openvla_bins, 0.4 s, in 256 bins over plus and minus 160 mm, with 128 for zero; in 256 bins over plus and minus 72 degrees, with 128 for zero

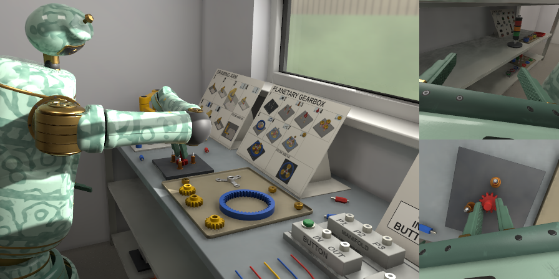R -98 48 1360, 20 82 54, 78 20 -59, 24. L -487 224 1480, 95 17 -28, -33 51 -80, 110. Base. Camera 1276, 1 -95 -30

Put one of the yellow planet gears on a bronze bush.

130 99 107 128 128 128 79 128 128 128 128 128 128 255 128 128 128
